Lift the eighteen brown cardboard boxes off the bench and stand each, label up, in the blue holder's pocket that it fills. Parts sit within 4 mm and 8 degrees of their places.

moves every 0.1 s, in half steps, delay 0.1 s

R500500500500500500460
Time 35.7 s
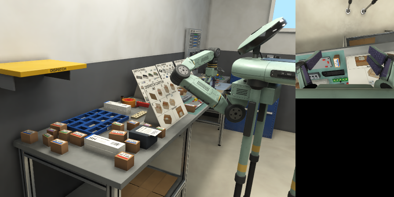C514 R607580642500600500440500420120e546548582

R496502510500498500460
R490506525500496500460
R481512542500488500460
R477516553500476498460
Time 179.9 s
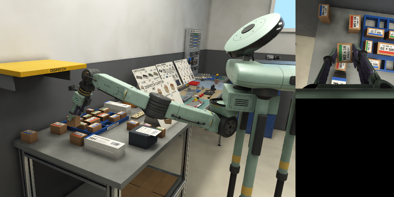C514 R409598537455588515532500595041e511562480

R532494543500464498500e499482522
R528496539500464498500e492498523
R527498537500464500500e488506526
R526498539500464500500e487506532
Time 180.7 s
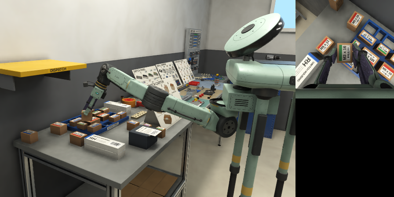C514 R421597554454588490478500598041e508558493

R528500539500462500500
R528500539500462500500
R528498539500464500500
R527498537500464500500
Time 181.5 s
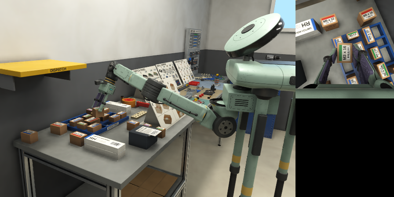C514 R433597570466588467430500571041e507556518

R528508541500464500500
R533512548500468500500
R537520548500472500500
R528526539500482500500
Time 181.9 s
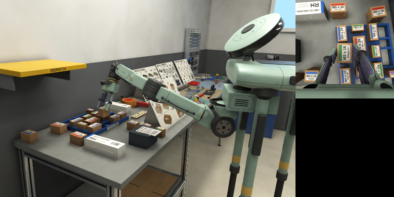C514 R440600580475588460415500552041e508560532

R515526521500492500500
R505516507
hold
hold
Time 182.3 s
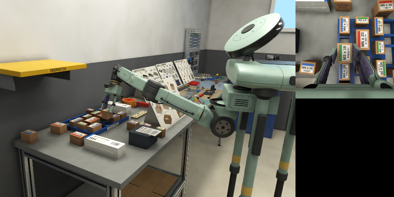C514 R442604583477588459413500549041e507562534

hold
R500518500
R500534498
R500540498
R500538500
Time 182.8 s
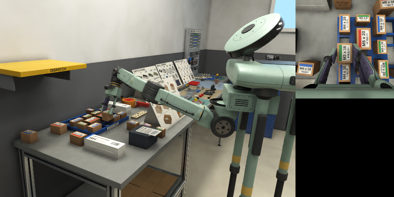C514 R442609582477588459413500549041e506564533

R502534500
R500530500
R500526500
R500526500
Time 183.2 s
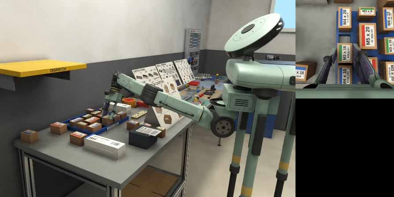C514 R442616582477588459413500549041e505567531

R500516500
R500506500
hold
hold
R500502500500500500510
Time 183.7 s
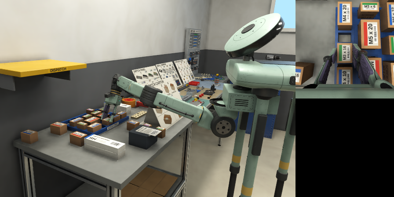C514 R442618582477588459413500549041e505568531

R500502500500500500509
hold
hold
R500486500
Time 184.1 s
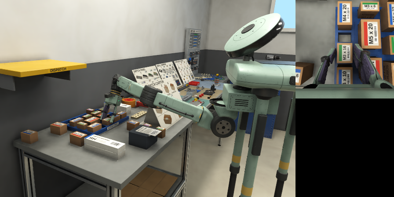C514 R442619582477588459413500549051e505568531

R500460500
R519450497502500498506
R551460488507502497500
R575474475513504492500
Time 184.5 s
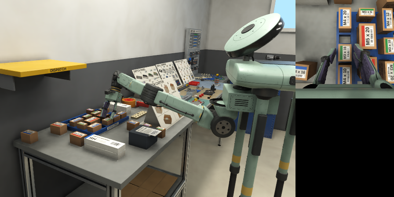C514 R445611582477589460413500549053e505562527

R588482467523506485500
R592488466529506480500
R590494466532508479500
R584500471532506479500
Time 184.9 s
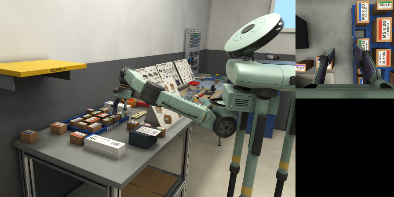C514 R464608576484596477416499554057e506559503

R581504476532506477500
R581504485530506474500
R586504493531506472500e503548432
R592504496528504474500e504552440
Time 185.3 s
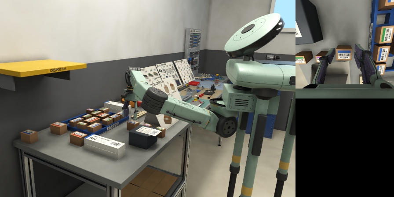C514 R481608571499600500418499558057e508566484

R592504492524504479500
R579502488519502485500
R557498487
R534500489503500494500
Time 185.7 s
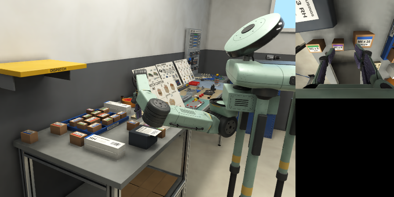C514 R499608570511598516419499559057e510572474

hold
hold
hold
R500512500
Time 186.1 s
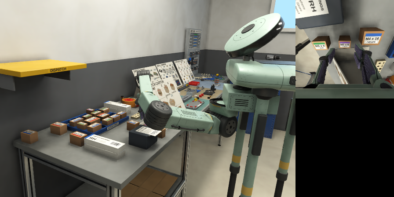C514 R502609569512598516419500559057e511572473

R500526500
R500540500
R500548500
R500540500502502500500
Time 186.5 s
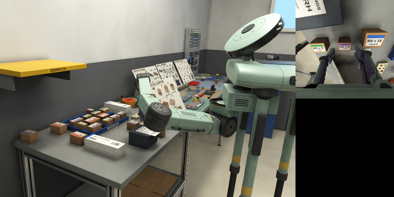C514 R502615569513598516419500559057e510576472

R500530500502502500476
R500516500500500500500
R500506500
R500502500
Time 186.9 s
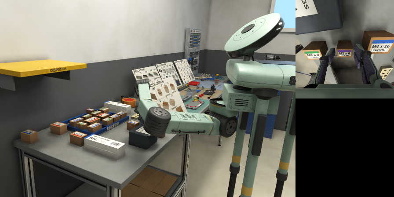C514 R502620569513598517420500560049e510578471

hold
hold
hold
hold
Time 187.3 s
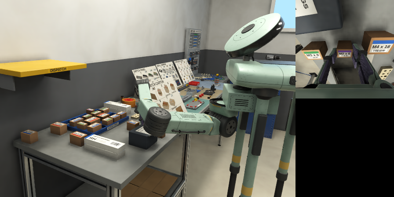C514 R502620569513598517420500560041e510578471

R500484500
R500462500
R498434500e500474510
R490418500500502500500
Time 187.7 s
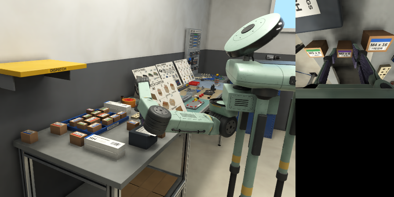C514 R502613569513598517420500560041e511575472

R473426502500512500500
R457444503500522500500
R455464503500530500500
R463482502500536500500e496476526
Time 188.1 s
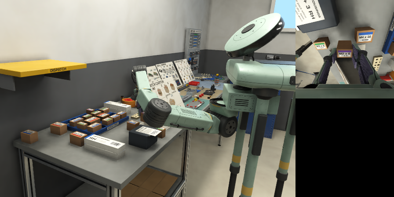C514 R494600569515598515429500571041e509570478

R469490501500538502500e499476522
R472492500500538502500e494490523
R476496500500538500500e496484524
R476496500500538500500e499480522
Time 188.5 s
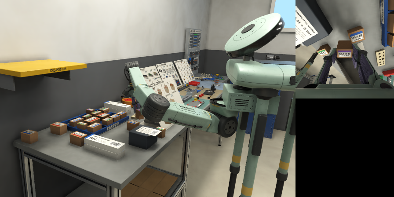C514 R488598569519598510452500588041e508566483

R477494502500538502500
R476498500500538502500
R476500500500538500500e498486524
R476498500500540500500e500480524
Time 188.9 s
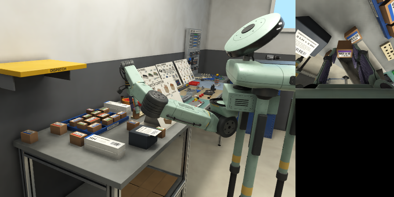C514 R483598569521598505476500597041e507564488

R477496502500538502500
R476498500500538502500
R476500500500538500500e496498526
R476500500500538500500e502482525
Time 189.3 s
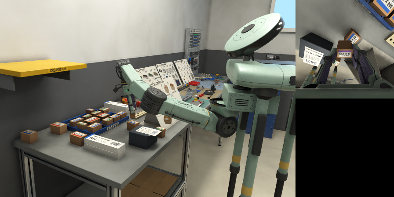C514 R478597569521598499505500600041e506563494

R477498502500538500500e500486526
R476498500500538502500e496496524
R476502500500538502500
R476500500500540500500
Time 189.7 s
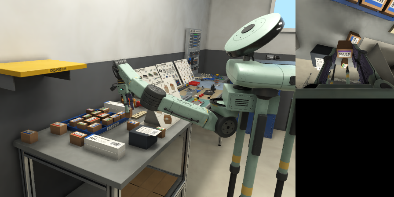C514 R473597569520598493532500595041e506561500

R475500502500540500500e504484525
R476500500500538502500e507480519
R476498500500538502500e500492522
R476500500500538500500e499500520
